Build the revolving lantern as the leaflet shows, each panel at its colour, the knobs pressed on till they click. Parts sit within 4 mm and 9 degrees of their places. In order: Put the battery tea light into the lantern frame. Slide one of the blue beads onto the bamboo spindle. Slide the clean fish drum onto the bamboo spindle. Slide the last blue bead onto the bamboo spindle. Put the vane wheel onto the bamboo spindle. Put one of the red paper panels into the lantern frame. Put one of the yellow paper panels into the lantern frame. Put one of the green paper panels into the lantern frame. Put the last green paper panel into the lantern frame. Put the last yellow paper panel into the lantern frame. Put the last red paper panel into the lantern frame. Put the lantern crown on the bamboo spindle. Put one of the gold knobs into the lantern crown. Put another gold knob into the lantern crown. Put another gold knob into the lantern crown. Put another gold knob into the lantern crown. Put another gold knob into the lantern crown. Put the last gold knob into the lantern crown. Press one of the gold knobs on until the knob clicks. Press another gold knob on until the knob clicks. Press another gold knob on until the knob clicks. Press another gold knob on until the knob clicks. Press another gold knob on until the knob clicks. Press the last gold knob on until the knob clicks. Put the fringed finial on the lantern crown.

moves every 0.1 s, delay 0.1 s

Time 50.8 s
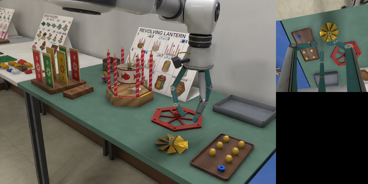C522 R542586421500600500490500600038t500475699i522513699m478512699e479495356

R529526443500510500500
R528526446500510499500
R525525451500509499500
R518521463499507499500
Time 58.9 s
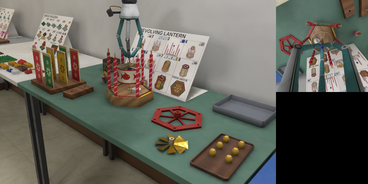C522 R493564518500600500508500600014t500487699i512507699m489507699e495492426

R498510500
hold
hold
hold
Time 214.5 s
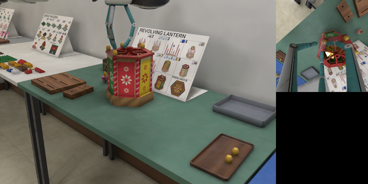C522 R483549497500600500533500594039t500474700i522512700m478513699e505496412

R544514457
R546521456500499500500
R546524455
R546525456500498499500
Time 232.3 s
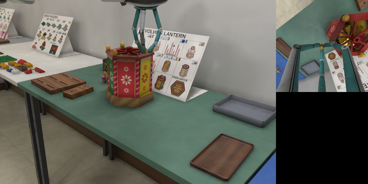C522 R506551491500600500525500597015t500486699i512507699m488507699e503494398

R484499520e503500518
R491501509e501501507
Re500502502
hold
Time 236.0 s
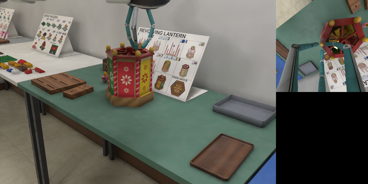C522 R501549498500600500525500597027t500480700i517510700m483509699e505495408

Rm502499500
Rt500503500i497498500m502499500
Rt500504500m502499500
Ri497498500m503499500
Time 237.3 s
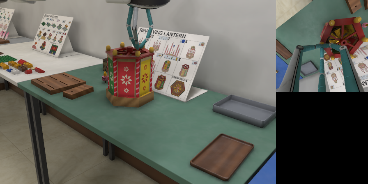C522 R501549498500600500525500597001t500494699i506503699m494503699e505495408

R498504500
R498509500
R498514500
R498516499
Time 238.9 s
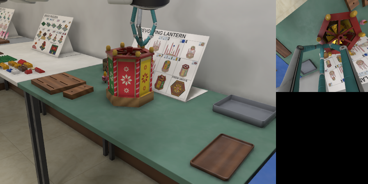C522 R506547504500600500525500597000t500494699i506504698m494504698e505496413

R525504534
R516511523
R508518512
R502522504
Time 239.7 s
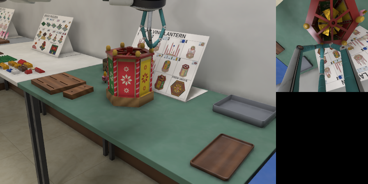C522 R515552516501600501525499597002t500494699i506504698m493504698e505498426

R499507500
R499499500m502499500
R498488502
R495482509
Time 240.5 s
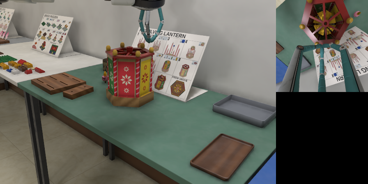C522 R512547523500600500525500597001t500494700i506504698m494504698e505498432

R480504540e491500537
R486511527e493504525
R493518514e497504509
R496522505e499509502
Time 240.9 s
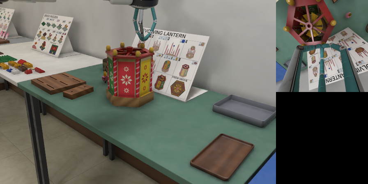C522 R507549535500600500525501597001t500494700i506504698m494504698e502498446

R499521500
R499517499
R499517499t500501500m501499500
R499514500i499499500
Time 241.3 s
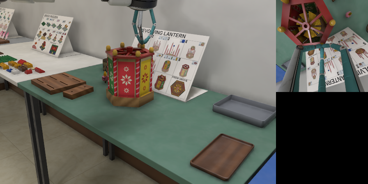C522 R507552536501600501525499597002t500493699i506504698m494504698e502499446

R499510500
R499503500
R499494499
R499488499
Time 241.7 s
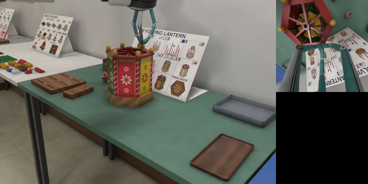C522 R507552537500600500525499597002t500493699i506504698m493504698e501499447

R499484499
R498485498
hold
R497495499
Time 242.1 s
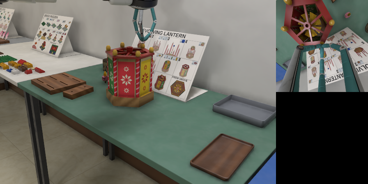C522 R507549537500600500525500597001t500494700i506503698m494503698e501498447

hold
hold
hold
hold
R499499499
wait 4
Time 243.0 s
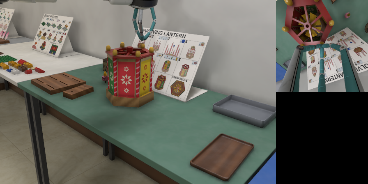C522 R507548536500600500525500597001t500494700i506503698m494503698e501498447

hold
R499499499
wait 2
R491498500
R482498501
R464497503
R450496505
R444498506e496501511
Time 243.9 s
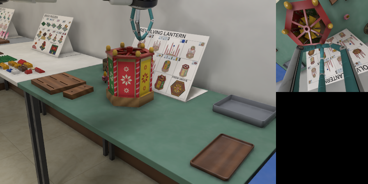C522 R504548537500600500525500597001t500494700i506503698m494503698e501498447

R448502506
R464511504
R479519501
R492523500
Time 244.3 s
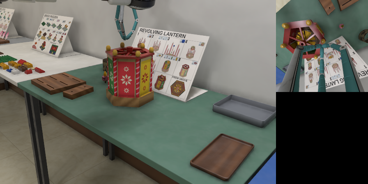C522 R486549539501600500525500597001t500494700i506503698m494503698e500499451

R497521499
R499517499i501500501
Ri500500501
R500511499
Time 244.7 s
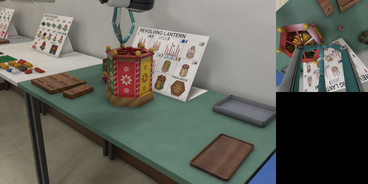C522 R484552540501600501525499597001t500494699i505504697m493504698e500501451

R500504499
R499494498
R496485495
R489481485
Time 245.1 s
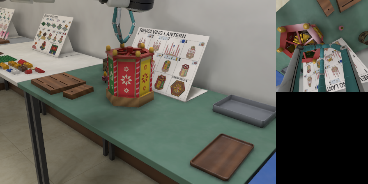C522 R484552539500600500525500597001t500494699i505504697m493504698e500501451

R480481474
R471488462
R467495457e509496470
R470502461
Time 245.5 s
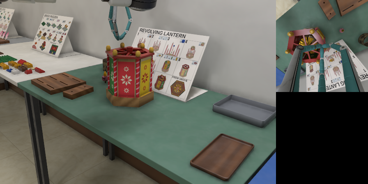C522 R480547533500600500525500597001t500494699i506504698m494504698e501499447

R476508469
R485515481
R492521491
R496522497
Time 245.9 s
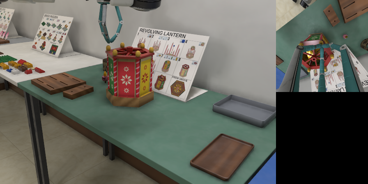C522 R471550522501600500525500597001t500494700i506504698m494504698e503499439

R498519499
R499516499
R499515500
R499510500
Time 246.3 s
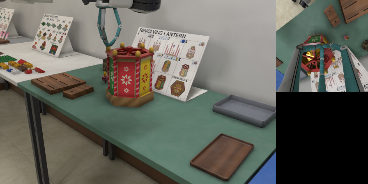C522 R470553522501600501525499597002t500494699i506505698m493504698e503500438

R499504500
R500494498
R501485495i500499500m501499500
R505481484
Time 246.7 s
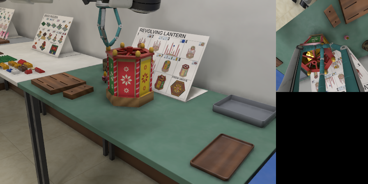C522 R470553522500600501525499597002t500494699i506505698m493504698e503500438

R510481471
R516488457
R519495451
R517502455
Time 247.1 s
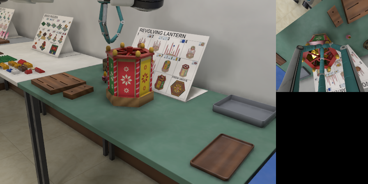C522 R474548514500600500525500597001t500494699i506504698m494504698e505498431

R513508464
R507515478
R503520490
R500522497
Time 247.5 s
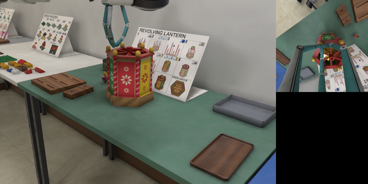C522 R479549502500600500525500597001t500494699i506504698m494504698e505497416

R499519499
R498516499
hold
R499515500
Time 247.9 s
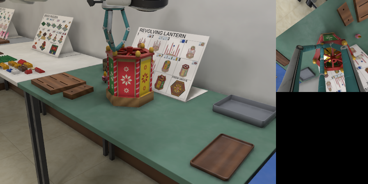C522 R479553501501600501525499597002t500494699i507505697m493504697e505498414

hold
hold
hold
hold
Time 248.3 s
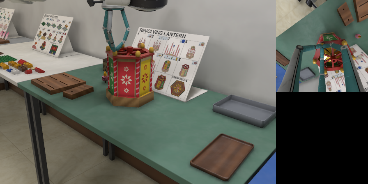C522 R479553501501600501525499597002t500494699i507505697m493504697e505498414

hold
R499509500
R499501500t500500501i500500501m500500501
R499491501t500499500i501500500m499500500
R497481503t500498500i502501500m498501500
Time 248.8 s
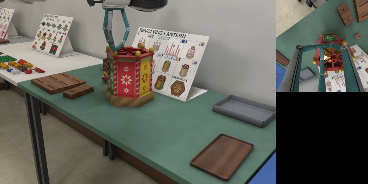C522 R479553501500600501525499597002t500494699i507505697m493505697e505498414

R491476513500501500500t500497500i503501500m497501500e501493516
R483477524500502500500t500491500i507504501m494504501
R475487540t500485501i512507502m488507502
R470498551500503500500t500486501i511506502m489506502
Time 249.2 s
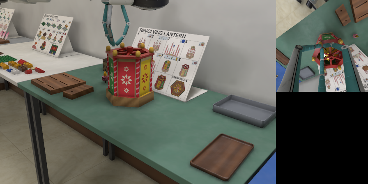C522 R478547504500600500526500597010t500490699i511506697m490506698e505496420

R468509558500503500500
R469517559
R474526557
R479533556
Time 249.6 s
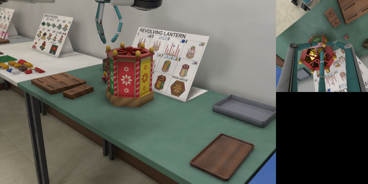C522 R470548519499600499528501596035t500476700i521512699m480512699e503499441

R485540553
R489543552
R492545551501499499500
R493546551501498499500
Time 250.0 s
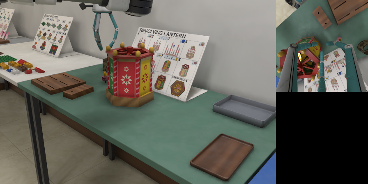C522 R463561540499600499529501596036t500476700i521512699m479512700e497505457

R493547550e476518536
R493547549501498499500
R494545546
R494543541502498500500
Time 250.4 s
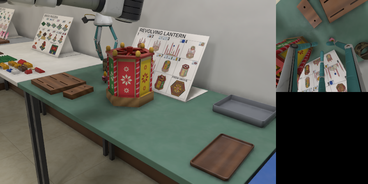C522 R462574555500600499527501596036t500476700i521512699m479512700e489511470

R496534531
R497525520
R498513510
hold
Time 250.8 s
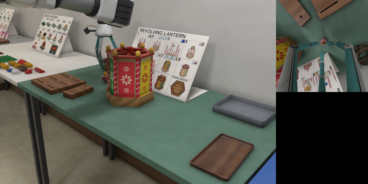C522 R460589569499600499525501597036t500476700i521512699m479512700e482516479

hold
hold
hold
hold
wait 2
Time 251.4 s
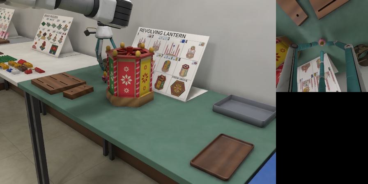C522 R460590570500600500525500597036t500476700i521512699m479512700e481517480

hold
R499510500t500505500i496498500m504497500
R499521500
R498527499t500504500i496498500m504498500
R498523500t500504499i496497499m505498499
R499513499t500501500i499499500m501500500
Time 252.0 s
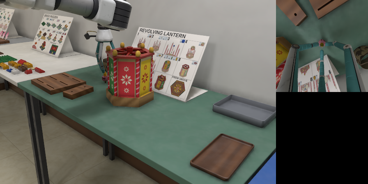C522 R460594570499600500525500597028t500480700i518511699m483510700e480519480

R499506499
hold
hold
hold
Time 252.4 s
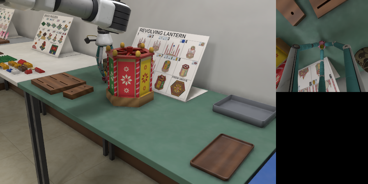C522 R460599570499600500525500597024t500482700i516509699m485509699e480521479

Rt500503500i498499500m502499500
Rt500505500i496498500m504497500
Rt500505500
Rt500502500i499499500m501499500
R499498499t500506498i494496498m507496498
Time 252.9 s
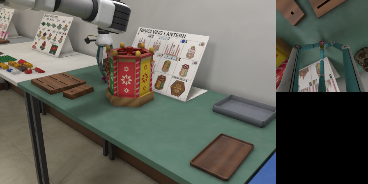C522 R460599570500600500525500597016t500486700i513508699m488507699e480521479

R499492499i493496498
R499485498
R501473494e508486497
R503463488
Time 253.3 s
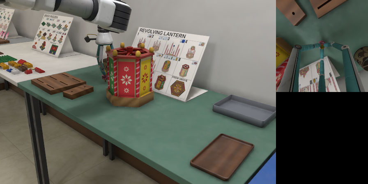C522 R461597570500600500525500597013t500488699i512507699m489506699e480520479

R506452479
R509445472
R511441467
R512439464
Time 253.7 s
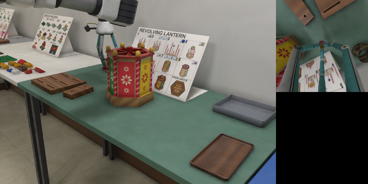C522 R463582563500600501525499597013t500488699i512507699m489506699e486514475

R513439463
R513440462499499500500e521473471
R514441461
R515442460
